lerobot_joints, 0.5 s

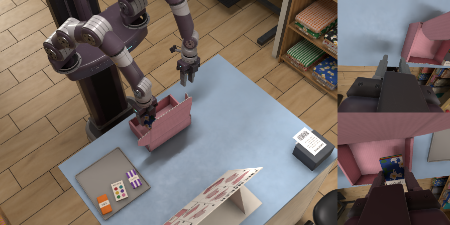R joints -19 42 7 104 -2 29 17, 443 -61 119, -1 -2 -100, 5 -100 2, 55. L joints 8 29 15 116 39 20 -44, 418 188 137, 9 -21 -97, -1 -98 21, 34. Torso joints 766. Base. Camera 1298 -513 1584, -46 31 -83, 63 77 -7
{"right_j1.pos": -18.9, "right_j2.pos": 41.7, "right_j3.pos": 6.8, "right_j4.pos": 103.6, "right_j5.pos": -1.7, "right_j6.pos": 28.7, "right_j7.pos": 17.5, "right_grip.pos": 58, "left_j1.pos": 7.7, "left_j2.pos": 28.9, "left_j3.pos": 15.3, "left_j4.pos": 115.7, "left_j5.pos": 38.7, "left_j6.pos": 20.5, "left_j7.pos": -44.1, "left_grip.pos": 36, "t1.pos": 765.6, "forward.pos": 0.0, "left.pos": 0.0, "turn_left.pos": 0.0}

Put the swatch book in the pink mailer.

{"right_j1.pos": -30.0, "right_j2.pos": 52.8, "right_j3.pos": 4.6, "right_j4.pos": 89.3, "right_j5.pos": -1.0, "right_j6.pos": 33.7, "right_j7.pos": 33.2, "right_grip.pos": 48, "left_j1.pos": 7.7, "left_j2.pos": 28.9, "left_j3.pos": 15.3, "left_j4.pos": 115.7, "left_j5.pos": 38.8, "left_j6.pos": 20.5, "left_j7.pos": -44.1, "left_grip.pos": 36, "t1.pos": 765.5, "forward.pos": 0.0, "left.pos": -0.2, "turn_left.pos": 0.0}
